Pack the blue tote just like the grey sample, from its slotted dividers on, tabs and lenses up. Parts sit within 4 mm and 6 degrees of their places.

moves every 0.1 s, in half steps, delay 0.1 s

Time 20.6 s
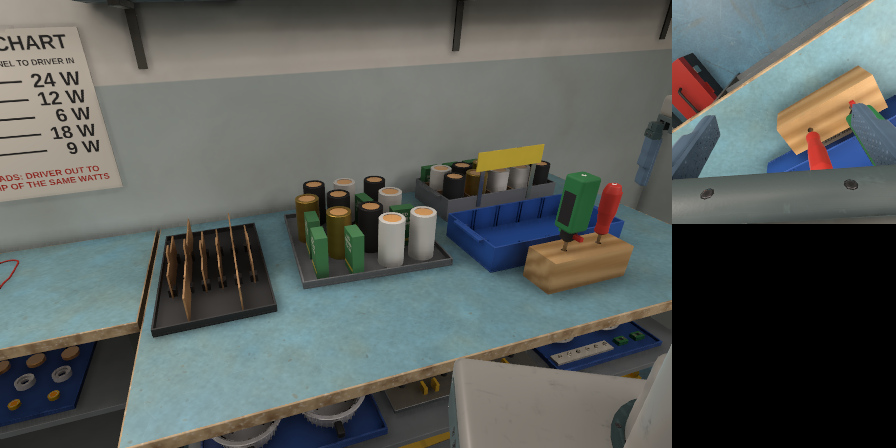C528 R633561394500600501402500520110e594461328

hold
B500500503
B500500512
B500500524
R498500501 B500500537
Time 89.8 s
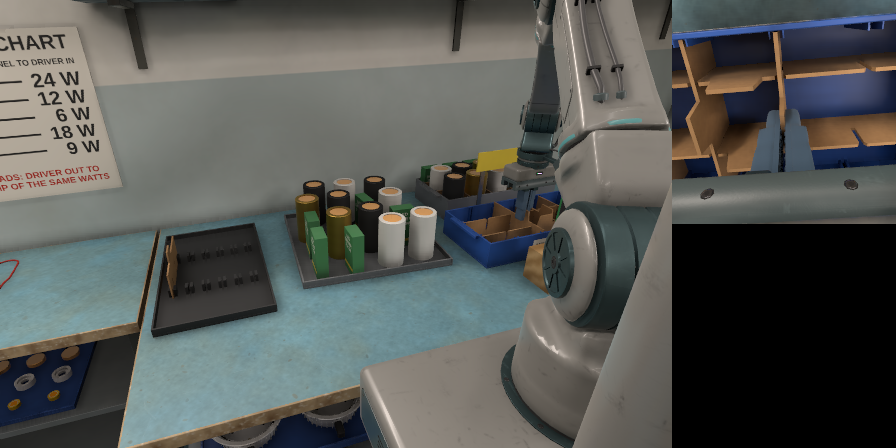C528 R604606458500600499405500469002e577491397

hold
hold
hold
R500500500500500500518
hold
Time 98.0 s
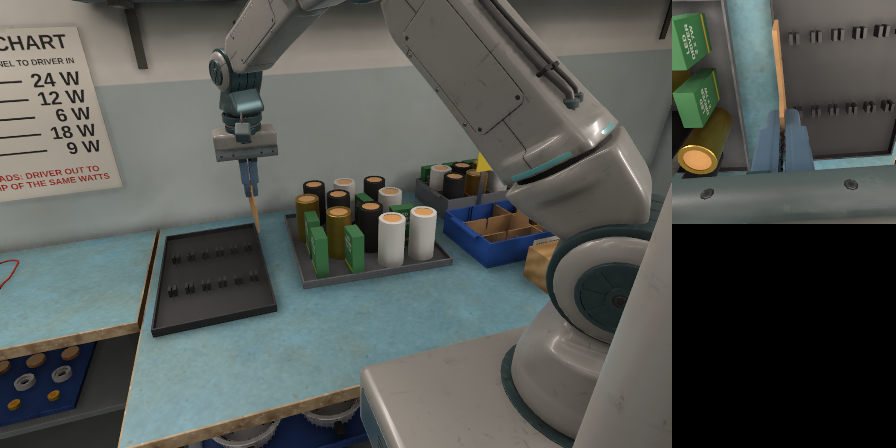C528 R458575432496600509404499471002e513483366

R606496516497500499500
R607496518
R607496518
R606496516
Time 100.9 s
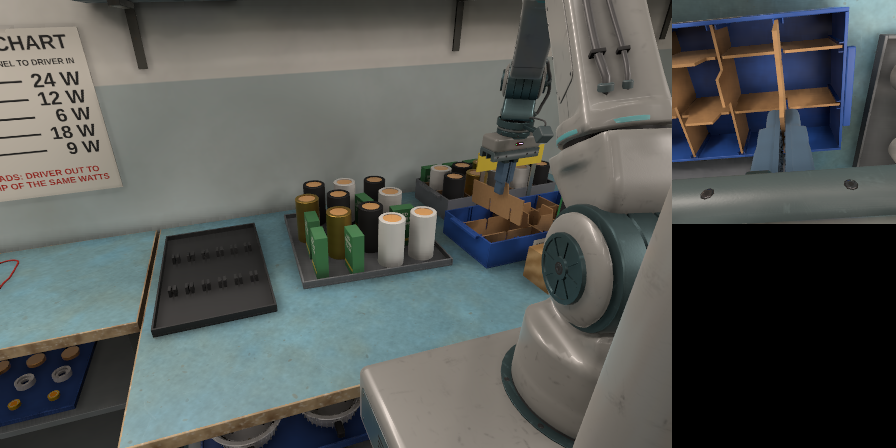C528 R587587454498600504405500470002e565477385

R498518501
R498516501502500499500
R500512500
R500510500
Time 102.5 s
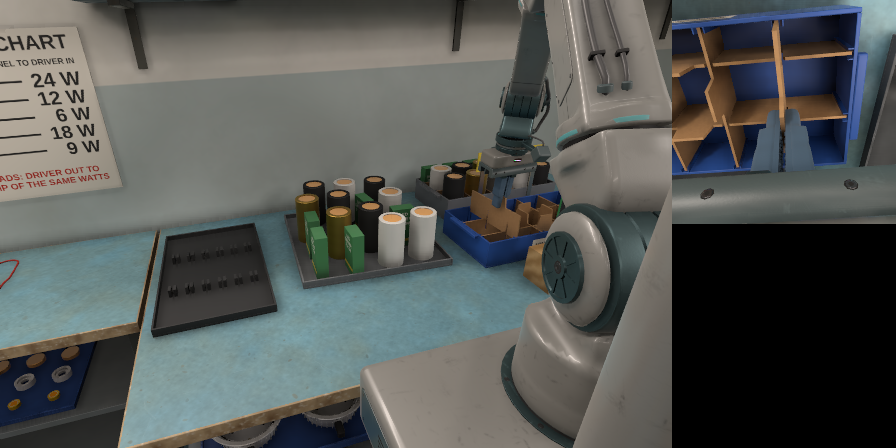C528 R587595454498600508405500470002e567479387

R501536497504500501500
R499540498
R500536500
R500530500
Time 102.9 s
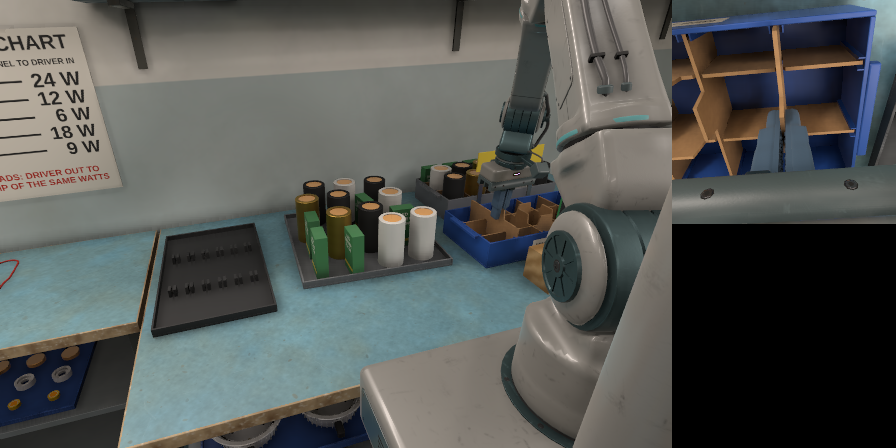C528 R587603453497599511405500470002e569482389

R500522500
R500514500
R499508498
hold
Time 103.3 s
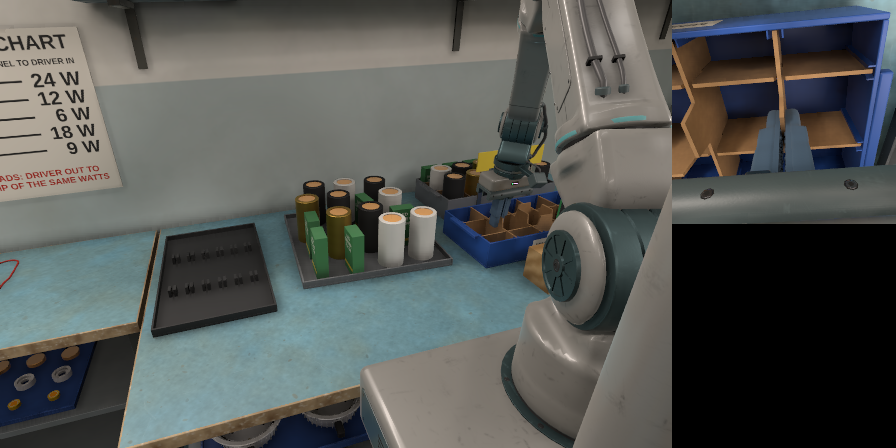C528 R587607453497599511405501470002e569484392

hold
R500502500500500500518
hold
hold
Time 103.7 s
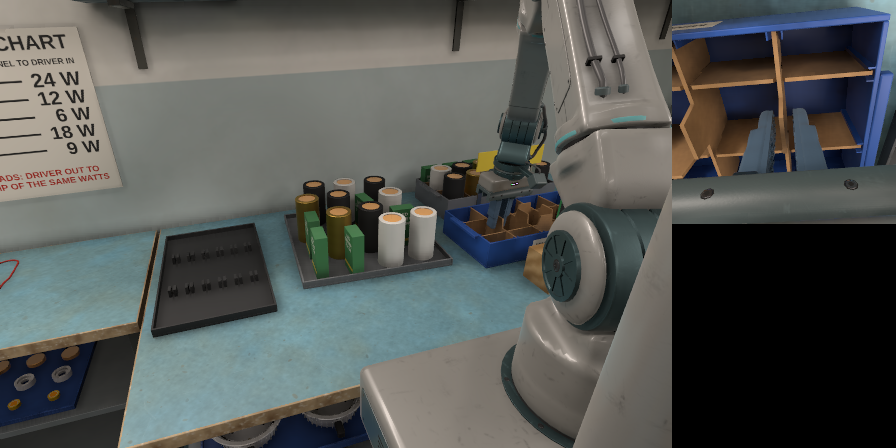C528 R587607453497599511405501470020e569484392

hold
R500494500
R500478500
R500456500500500500540e487480479
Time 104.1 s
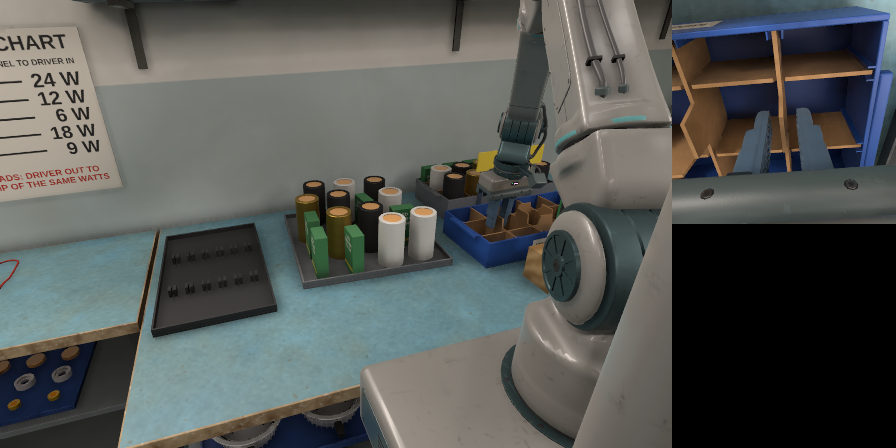C528 R587606453497599511405501470020e569484392

R490430501500498500540e481470466
R475416502498494501536e478464457
R450424501498488501500e473468460
R425444501497480499500
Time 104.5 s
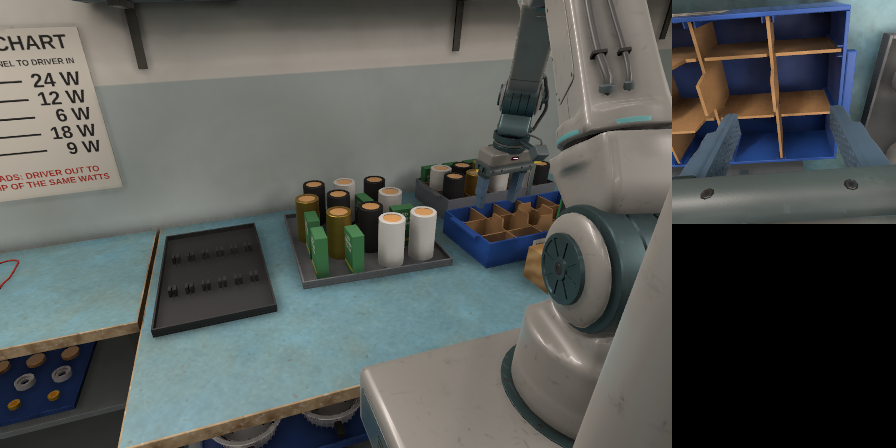C528 R584591453497599510406500467074e566478385

R406468503496472499500
R400486503496468499500
R398496501495464497500
R397500499495462497500
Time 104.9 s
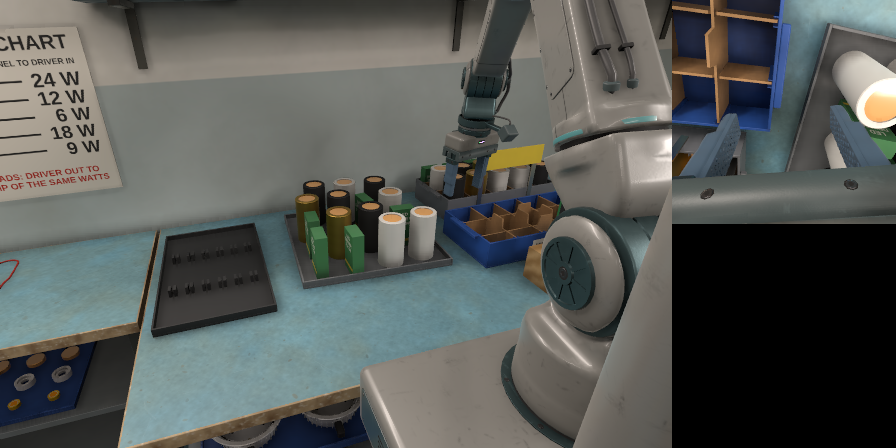C528 R564585454496600507415500448074e559475380

R398502501495462497500
R399502501497462497500
R398502501497462497500
R397502499497464497500
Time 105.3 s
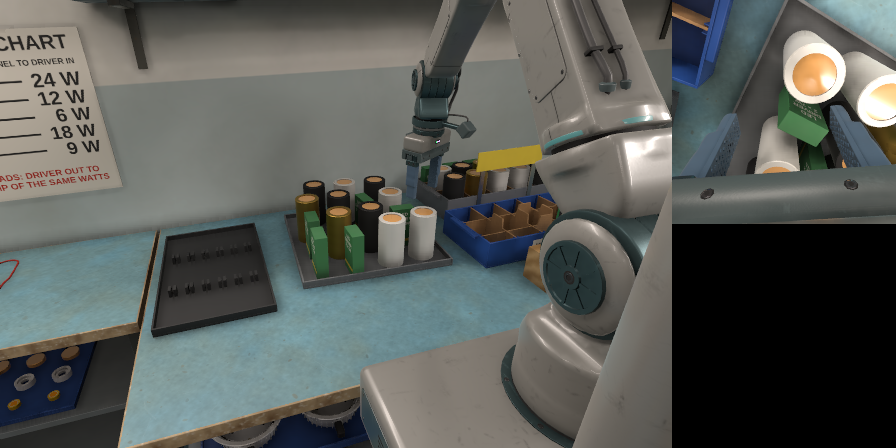C528 R541585454498600503433500425074e551476381

R400502503497468497500
R408502500497472497500
R429502500499480498500
R454502500500488500500
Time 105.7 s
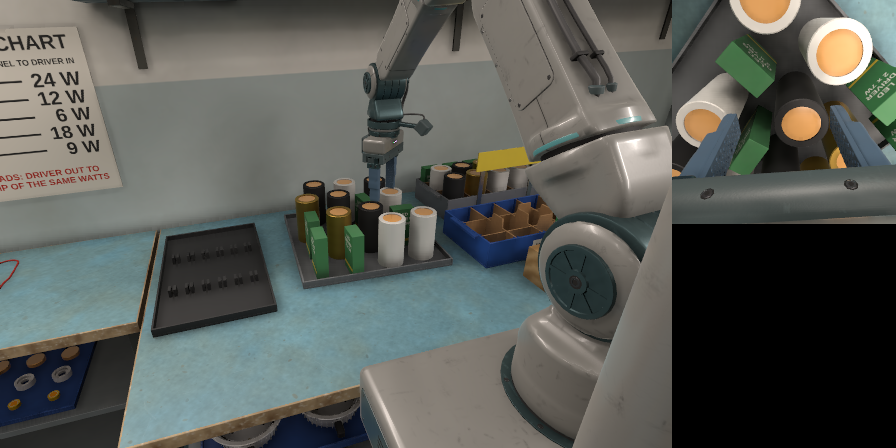C528 R520586454500600500452500412074e542480383

R479500500
hold
hold
hold
R497514499
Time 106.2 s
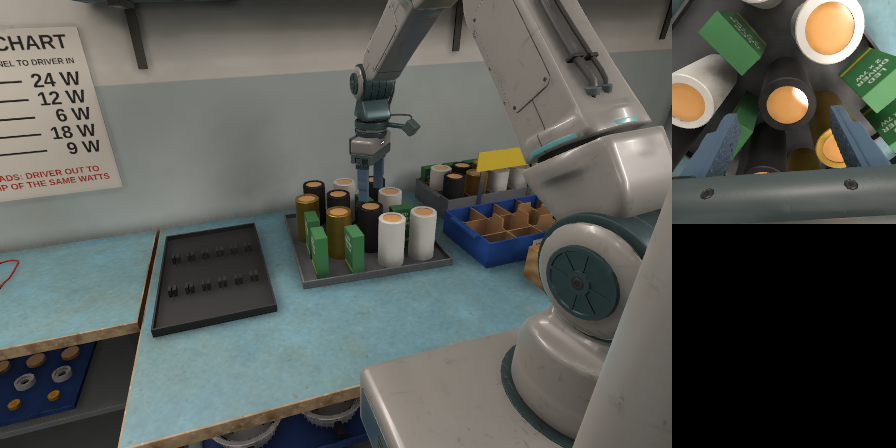C528 R516586454500600500455500411074e540481384

R497530497
R497544497502500499500
R499550496
R499544498
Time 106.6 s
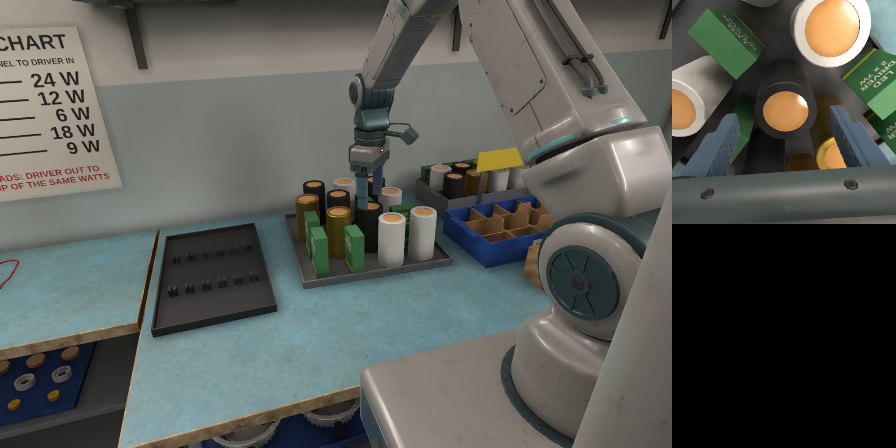C528 R516591453500600500455500411074e539483386

R500534500
R500520500
hold
hold
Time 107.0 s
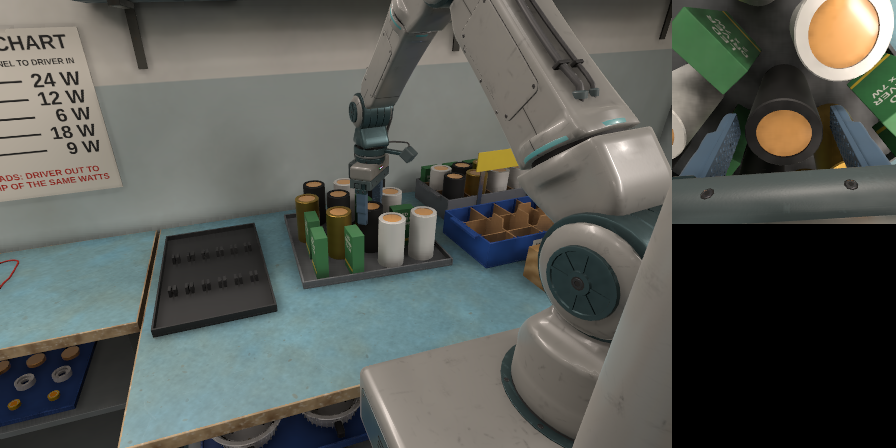C528 R515599453500600501455501411074e537486389

R500500500500500500460
R500500500500500500460
R500500500500500500460
R500500500500500500490
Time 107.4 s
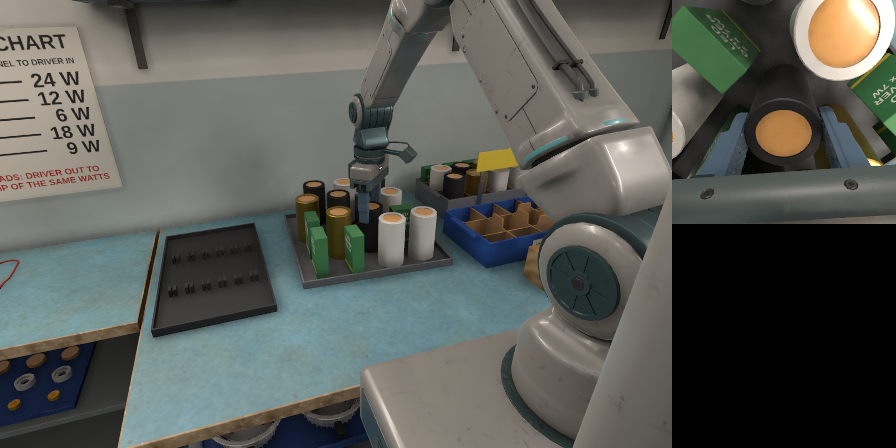C528 R515599453500600501455501411055e537486389

R500496500500500500490
R500476500500500500490
R500448500
R500416500e505466465
R502396499
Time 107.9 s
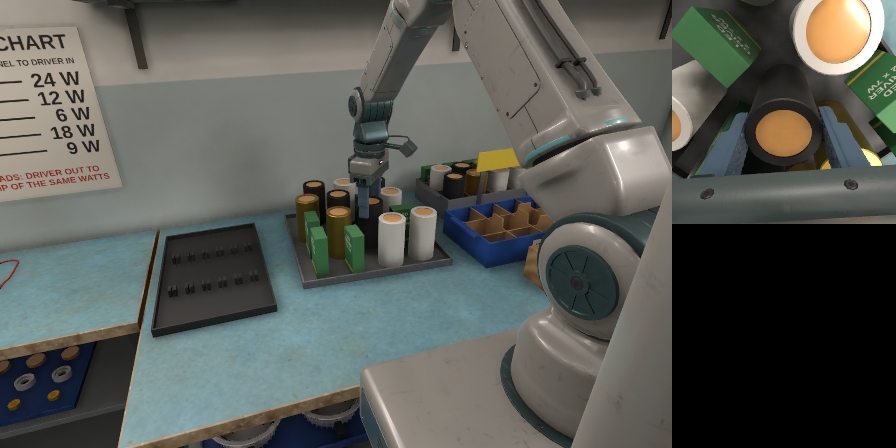C528 R515594453500600501455501411055e538484387

R505390503
R518398505
R546422513
R575450518
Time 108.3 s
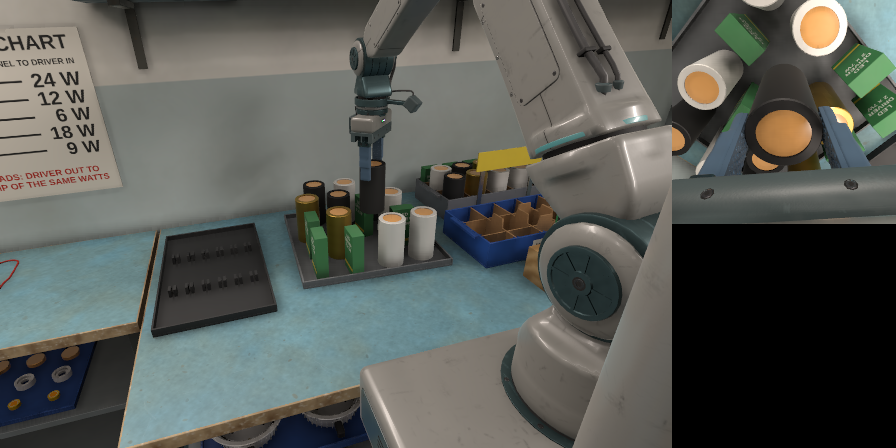C528 R517572453500600501455501411055e541476378

R595482522
R604504523
R606518523498502501500
R606522523
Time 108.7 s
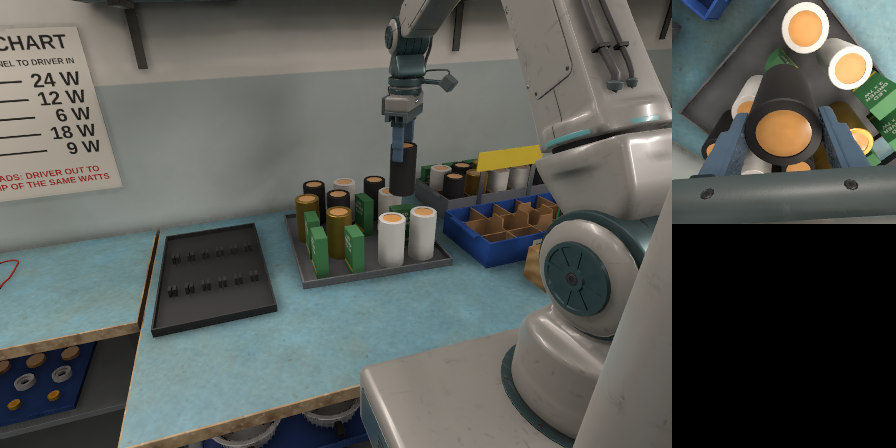C528 R536567458500600501455501411055e549474378

R606524523
R604526523
R602532522
R593536521
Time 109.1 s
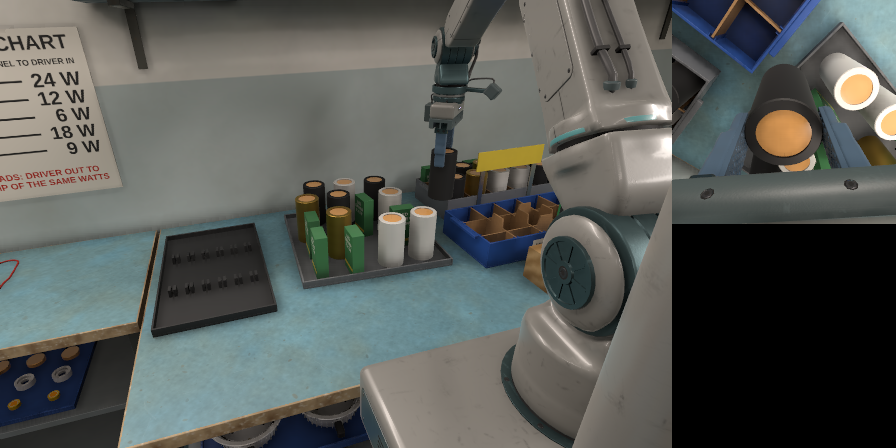C528 R559572463500600500454500411055e558477384

R567534512
R538528507
R513516502
R503504501500502500500
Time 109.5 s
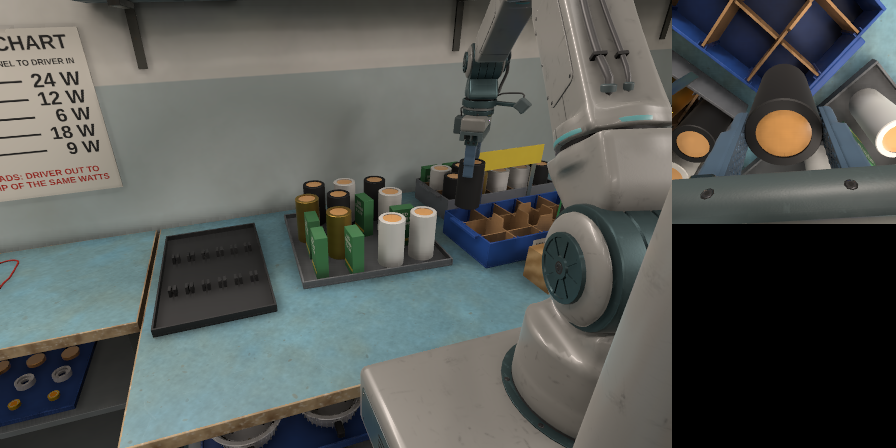C528 R574580466500600500454500411055e565481389

hold
hold
hold
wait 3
R497508499
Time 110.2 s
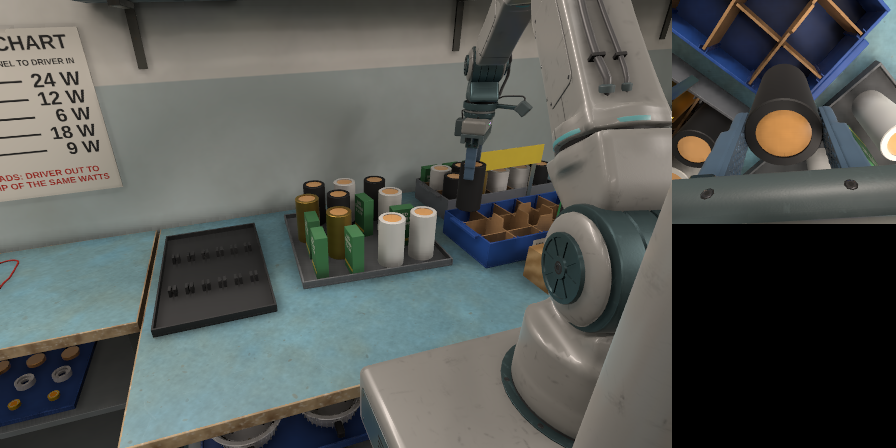C528 R574581466500600500454500411055e565482390

R495522497
R497536497501500497500
R499544496
R499550498e493520519
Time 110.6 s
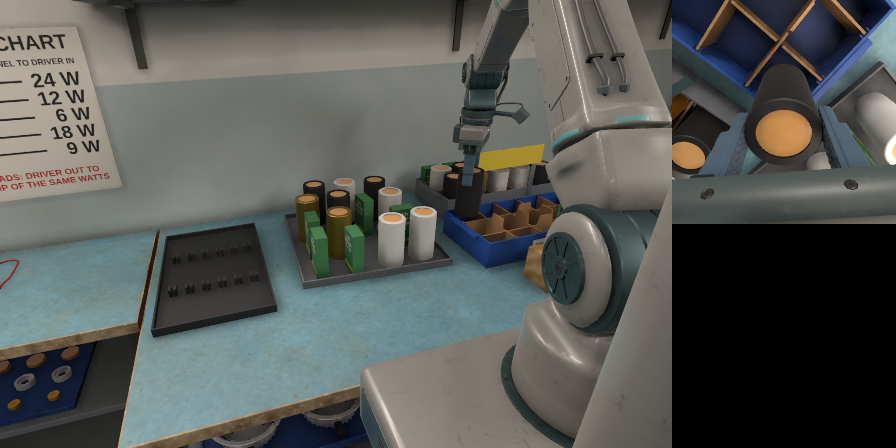C528 R574586466501600500454501411055e564483391

R500550500e495522523
R500542500e499518517
R501528497e502512512
R501520497e501510508
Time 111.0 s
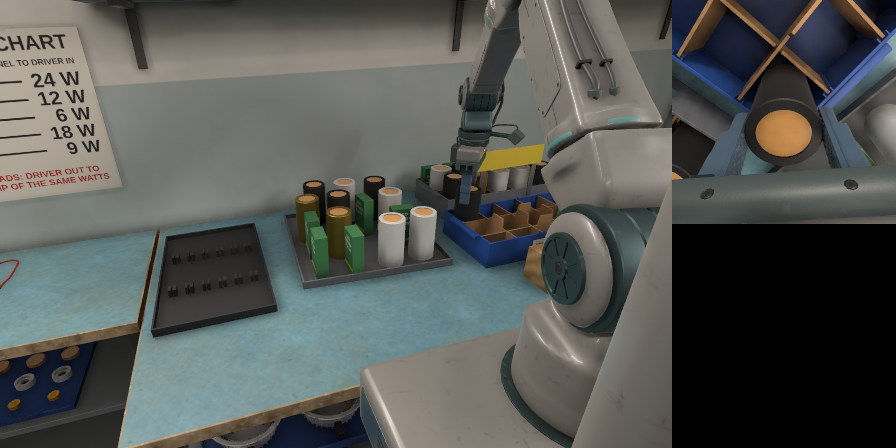C528 R574596466501600500454501411055e563487395

R500514500e500508506
Re499504504
hold
hold
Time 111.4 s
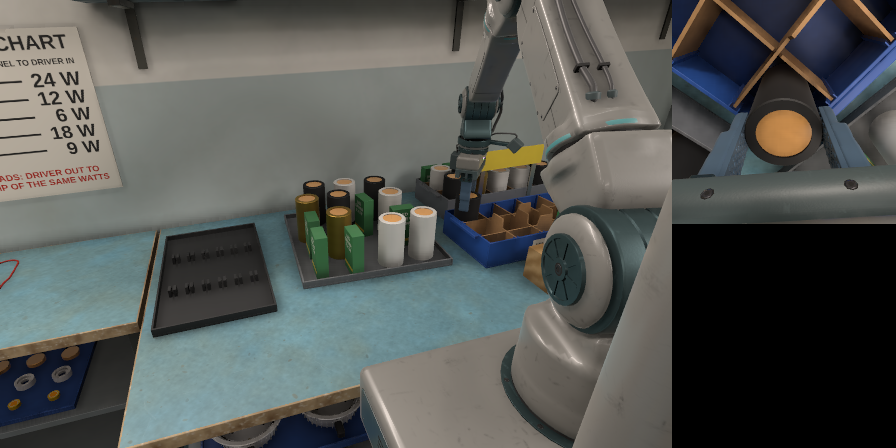C528 R574600466501600500454501411055e564489397

hold
R500502500500500500510
R500502500500500500507
hold
hold
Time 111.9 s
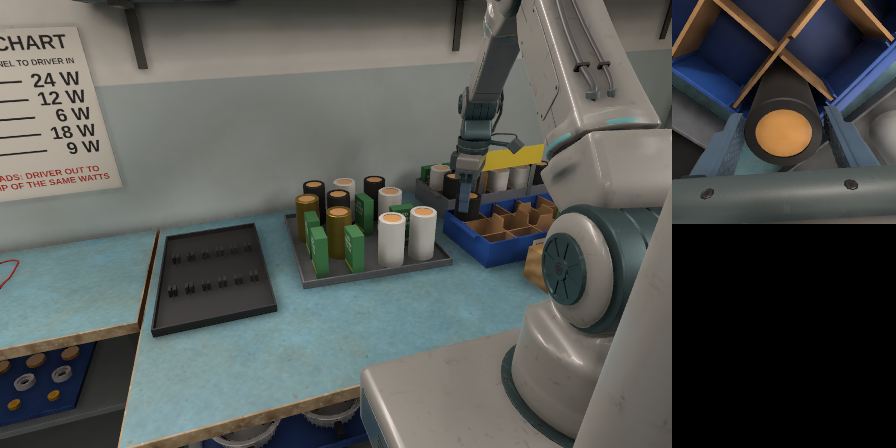C528 R574600466501600501454501411062e564489397

R502488499
R502468499
R497450499
R488444495
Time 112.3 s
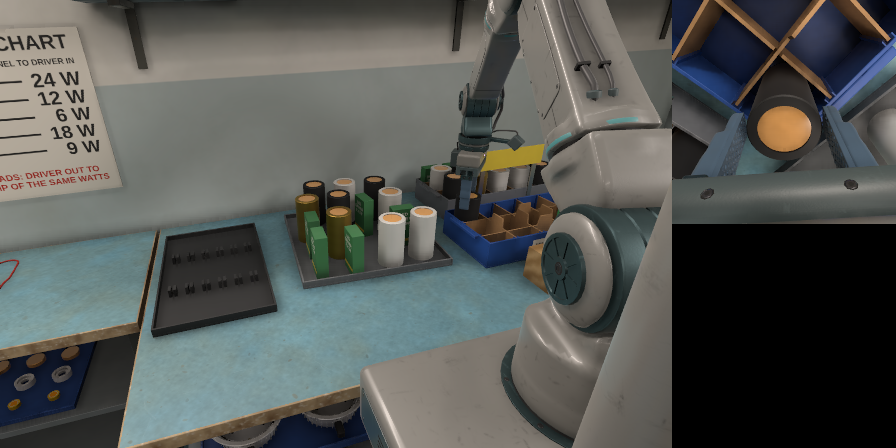C528 R574597466501600500454501411062e564488396

R469452487500506500482
R439466473498514501500
R415480464498520501500
R406492461500524500500
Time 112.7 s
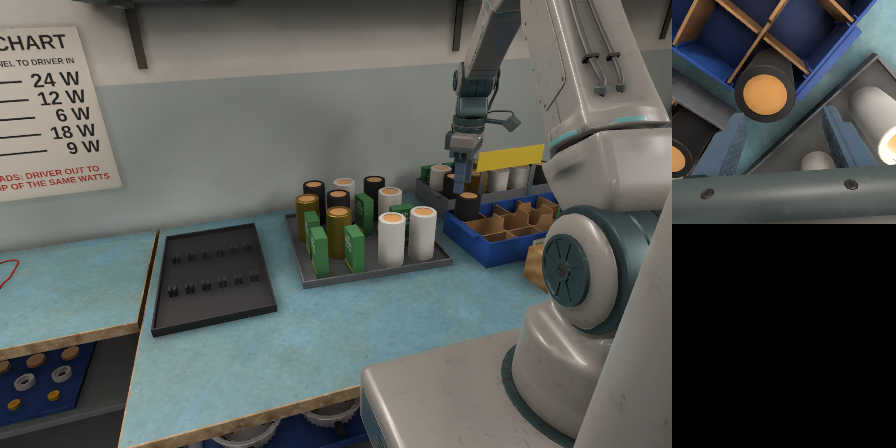C528 R567587463501600500449501414062e560482389

R405500459500526500500
R407502458500528500500
R407504458500530500500
R405504459498530501500
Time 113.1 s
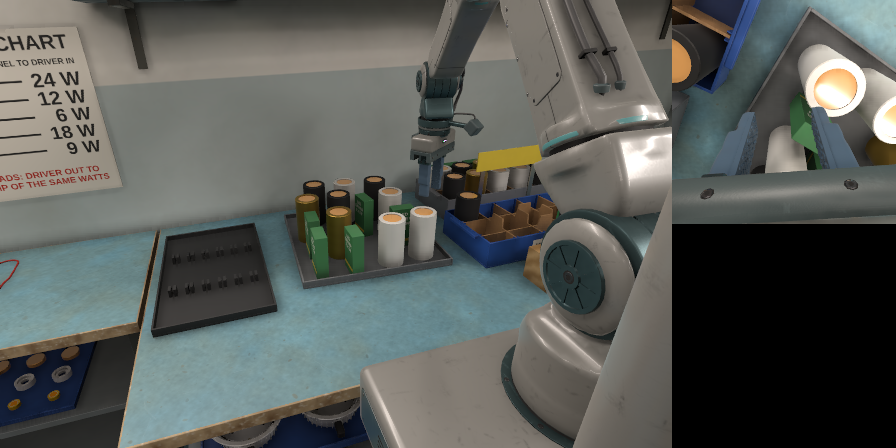C528 R546586454501600501434501425044e550477383

R405504459498532501500
R405504459500532500500
R405504459500532500500
R405504459500532500500
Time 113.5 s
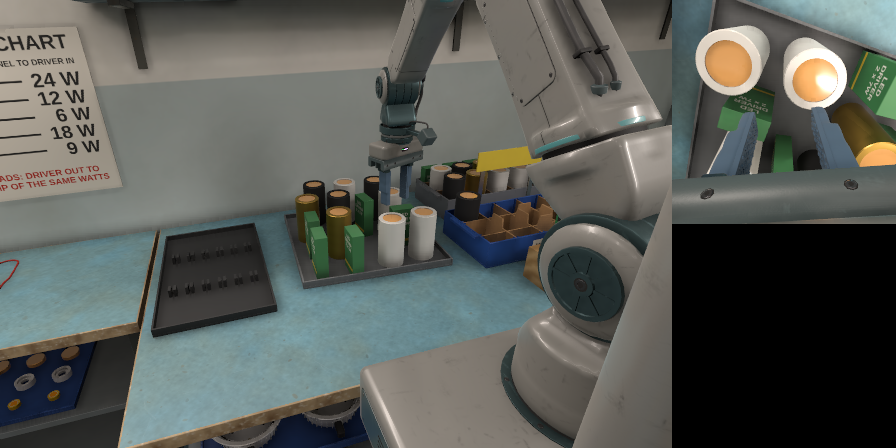C528 R526587445501600500418500443044e539476377

R406504461500530500500e447504473
R405504459500528500500
R405504459500526500500
R408504460501524502500
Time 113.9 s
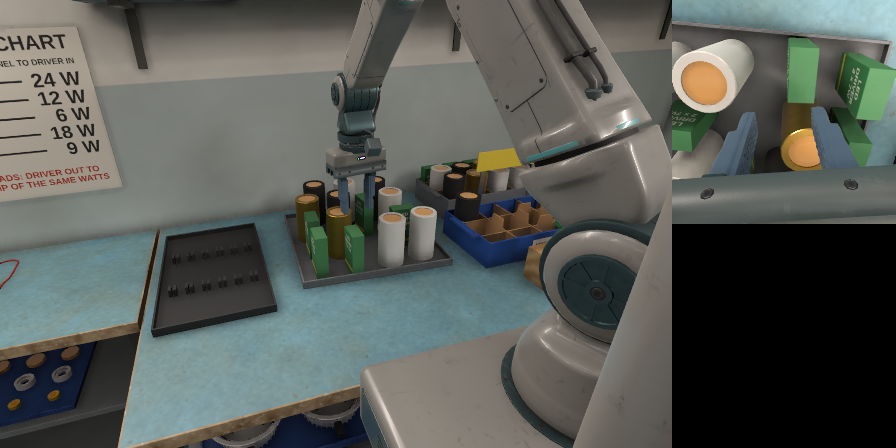C528 R505588436501600500407501463044e528477371

R422504466501518502500
R446504475500512500500
R469502487
R488500495
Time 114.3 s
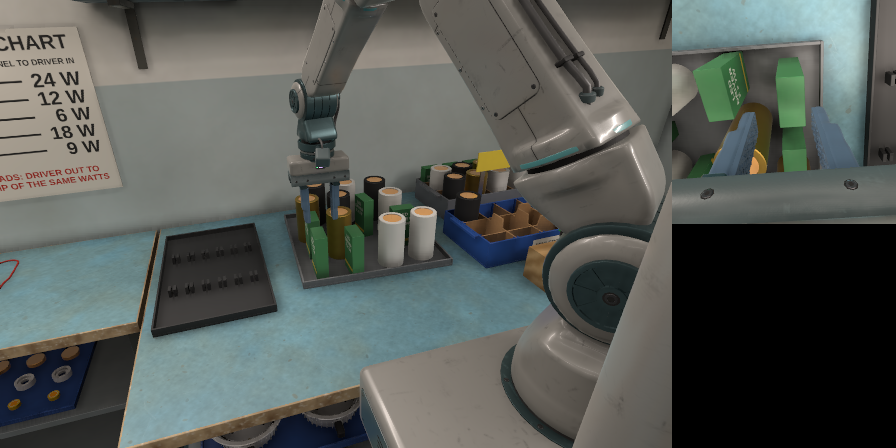C528 R488589429500600500403500477044e521478367

hold
hold
hold
hold
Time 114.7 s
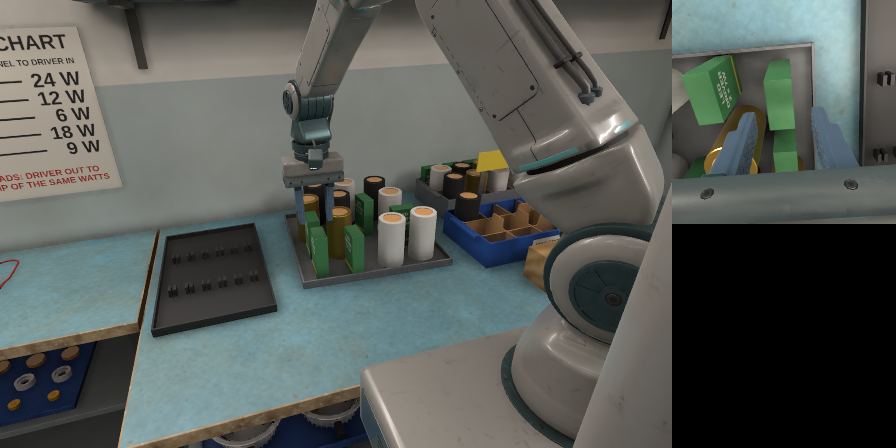C528 R487589428500600500403500477044e520478367

hold
R502500499
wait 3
R503514501
R505530503
R505546503501500502500
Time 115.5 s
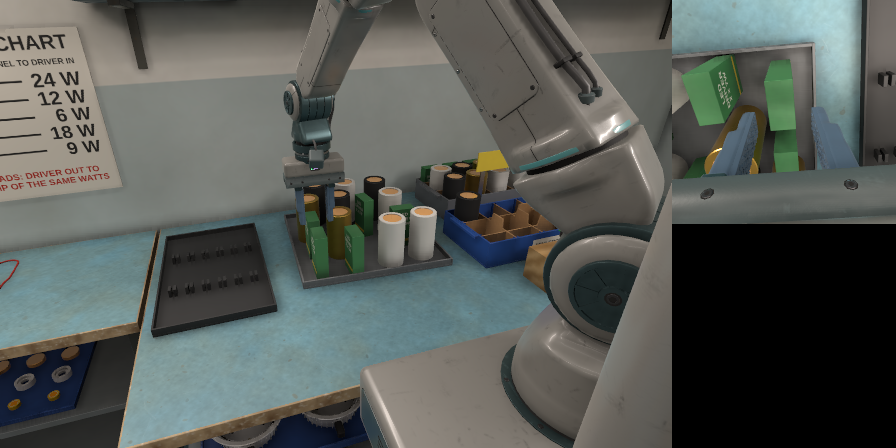C528 R487590428500600500403500477044e520479367

R503550501
R502544499
R499534498
R500518500
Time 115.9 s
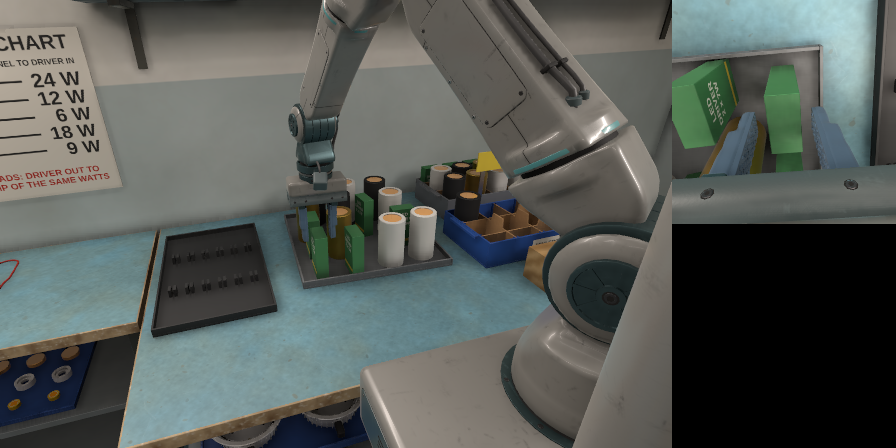C528 R488600429499600500403499477044e517483371

R500506500
hold
hold
R500500500500500500460
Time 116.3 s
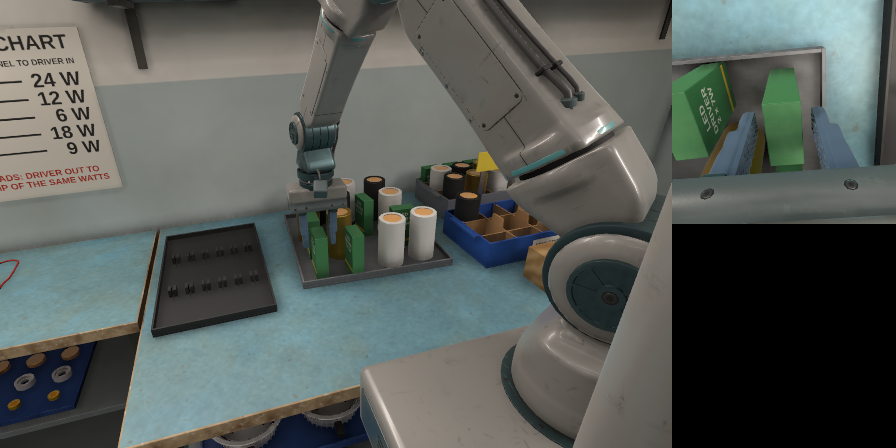C528 R487602429499600500403499477044e517484372

R500500500498500501460
R500500500498500501471
R500500500500500500500
R500496500
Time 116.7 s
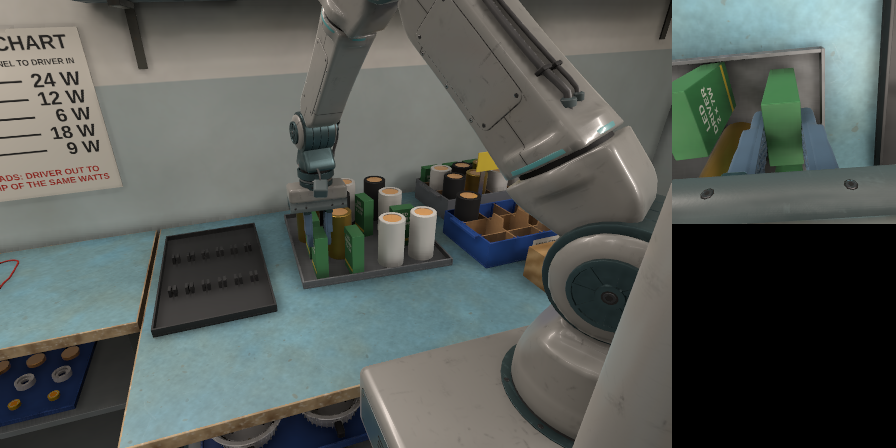C528 R487602429499600500403499477025e517484373

R500476500
R502448499
R502416499
R507398502500502500500
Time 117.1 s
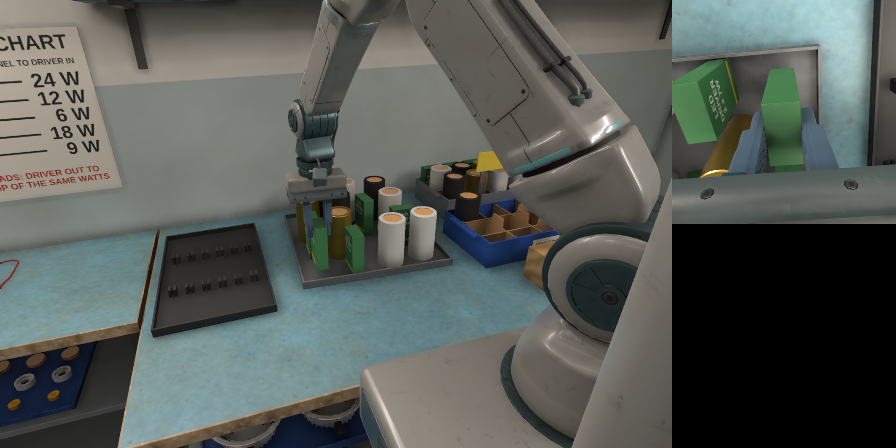C528 R488595428499600500403499477025e519481370

R530400507500506500500
R558416511500510500500
R585442517499516498500
R601464520499520498500
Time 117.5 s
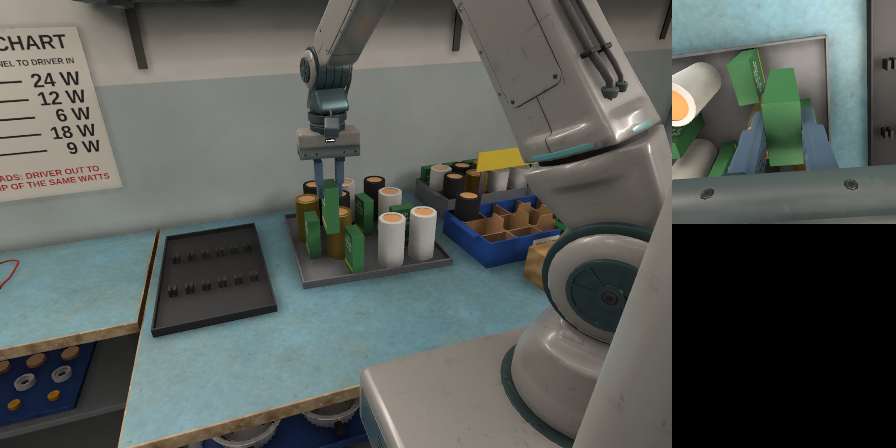C528 R496575430499600500401499483025e528472363

R607482520500524500500
R609492520500526500500e531488498
R612496521500528500500
R610498522499530498500
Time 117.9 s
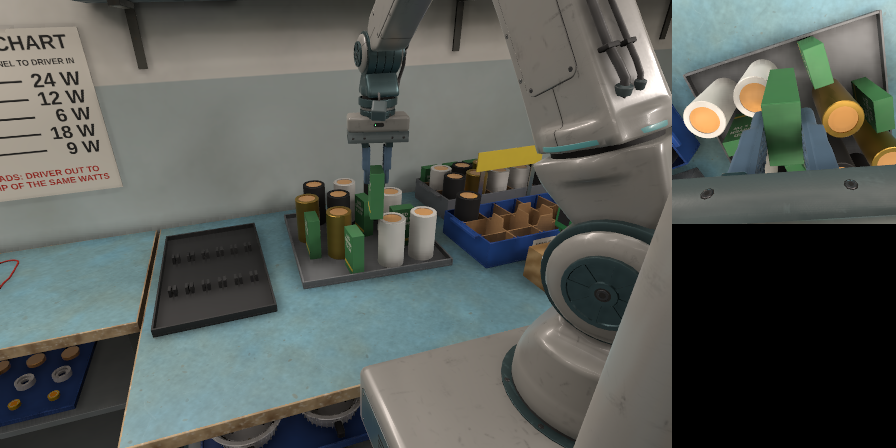C528 R520572435499600500400499501025e537468362

R612498521499532498500
R611498519500532500500
R609496520500534500500
R610496522499534498500
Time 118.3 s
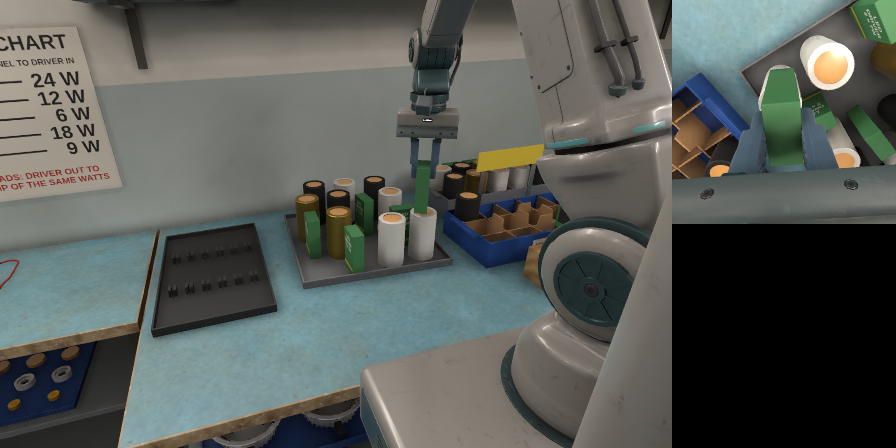C528 R544571439499600500403499525025e543467364

R612498521499534498500
R611498519500534500500
R611496519502536499500
R609496520501536497500
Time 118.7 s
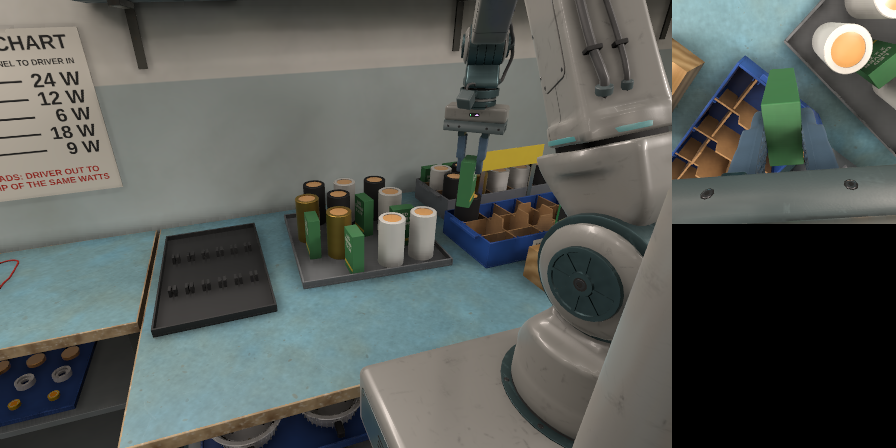C528 R568570443499600500413499550025e549469369

R610498522499534498500e521520539
R612498521500534500500e525524545
R610498522500534500500
R609496520500534500500
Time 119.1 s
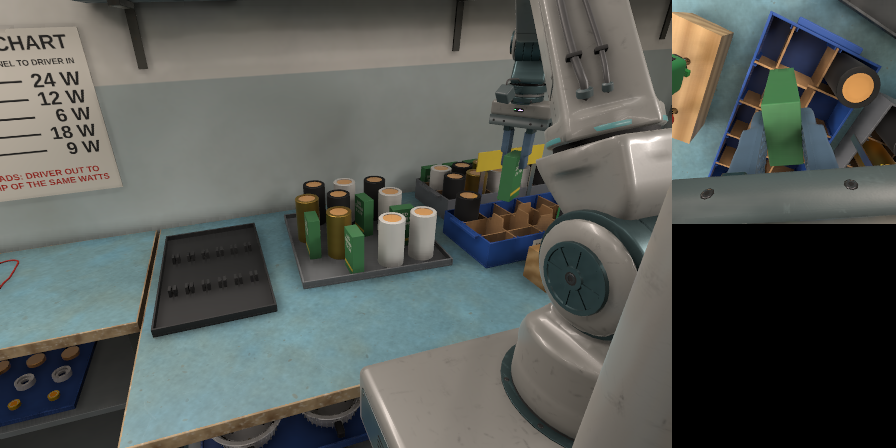C528 R592570448499600500429500571025e554473378

R609498520500532500500
R611498519502530499500
R611498519502528499500
R609500520499528498500
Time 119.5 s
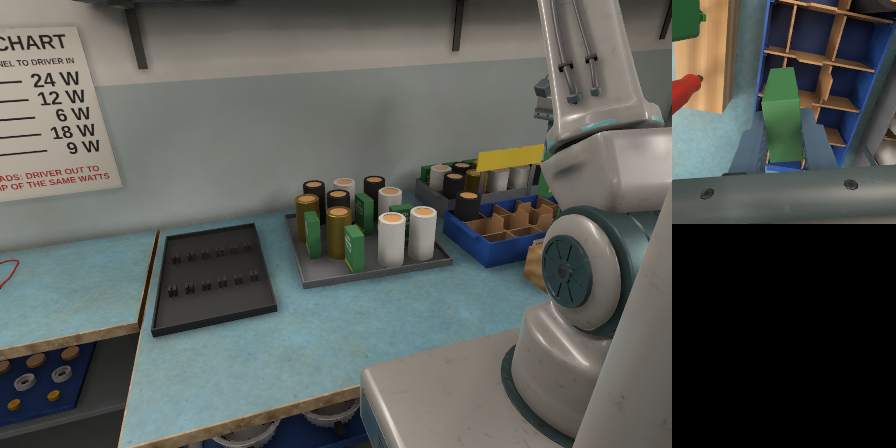C528 R616569452499600500448500586025e564480387

R609508520499526498500
R607518518500522500500
R593540516502518499500
R576560514502514499500
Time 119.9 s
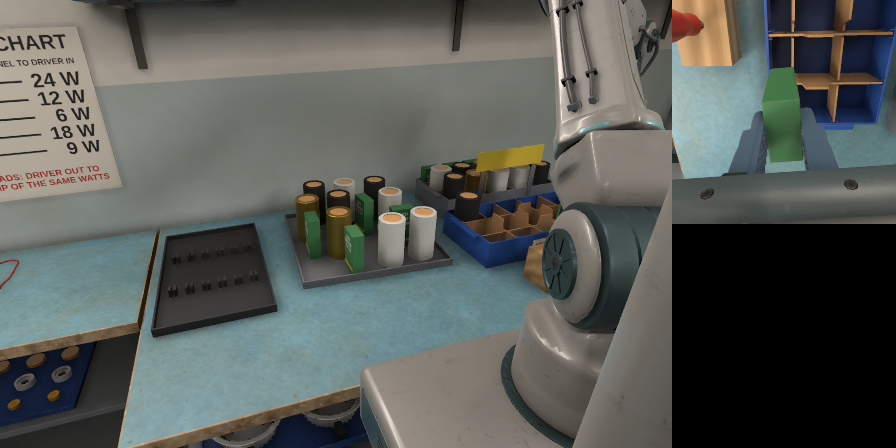C528 R640572456500600499465500594025e578490397

R545560509500508500500
R518546503
R502524499
hold
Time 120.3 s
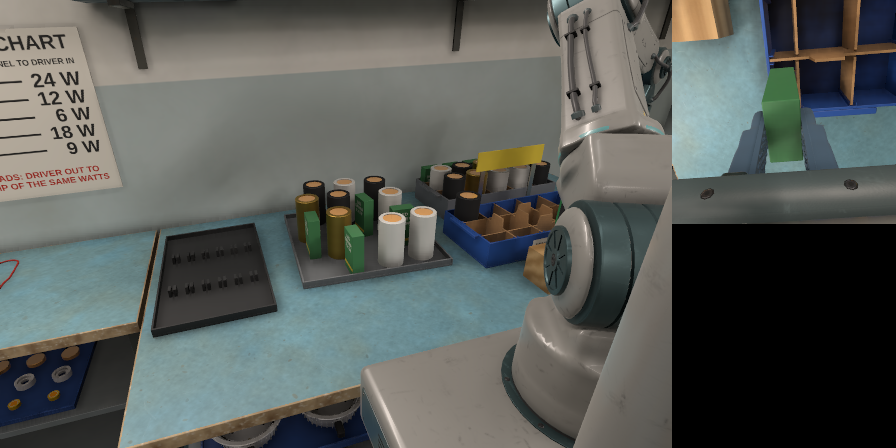C528 R648583458500600499470500595025e586500402

R500500500
hold
R500502500
R502510499e498508507
R506522500503502501500
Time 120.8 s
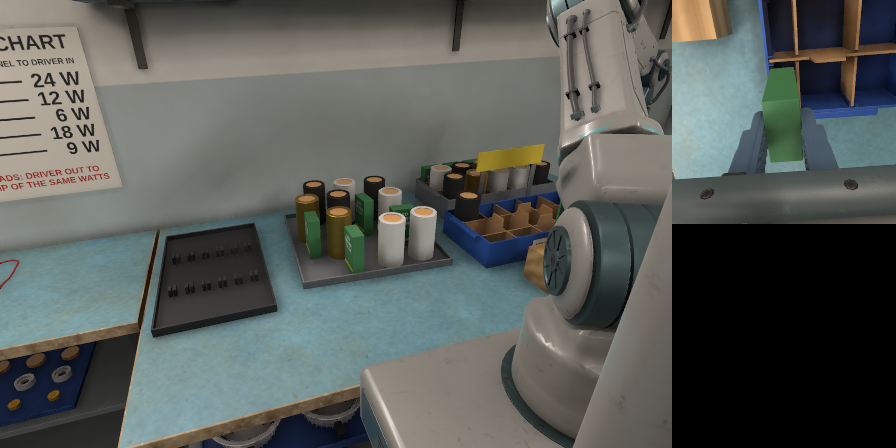C528 R648584458500600500469500595025e586500402

R507536502
R504546501
R500552500
R498554501
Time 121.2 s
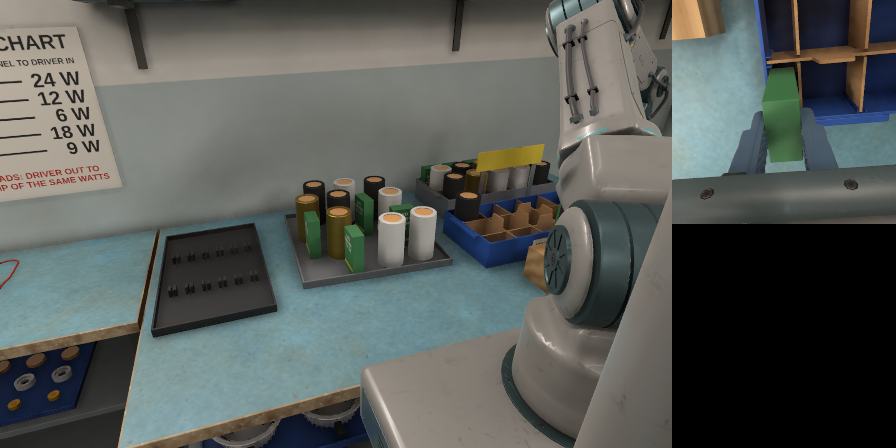C528 R649593458499600501470499595025e587504404

R498544501
R498532501
R500522500
R500516500
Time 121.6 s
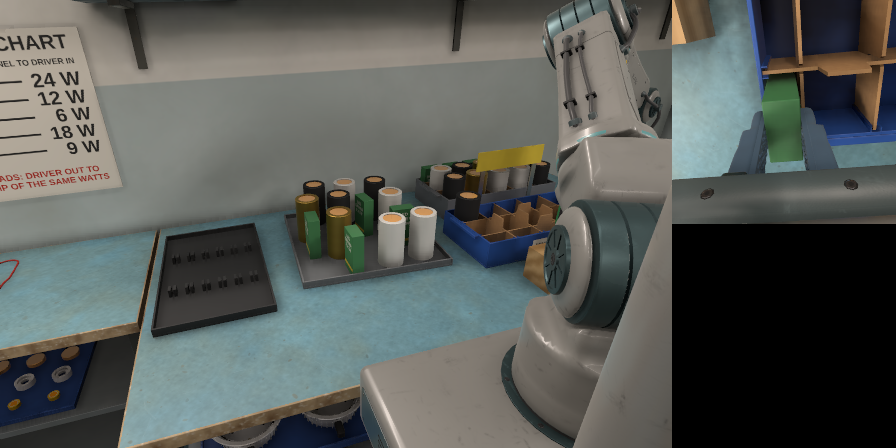C528 R649601459499600501470499595025e588508406

hold
hold
R500512500498500501510
R500512500499500503507
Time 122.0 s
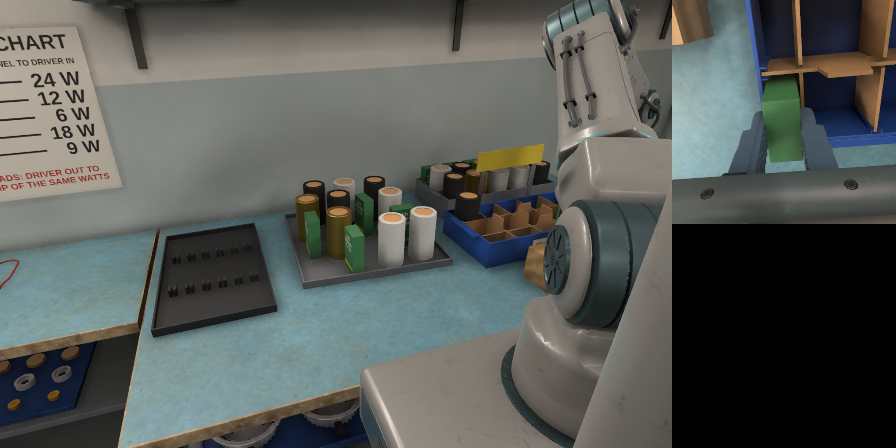C528 R649602459499600501470499595025e588508406

hold
R502500499
R499484498
R500464500
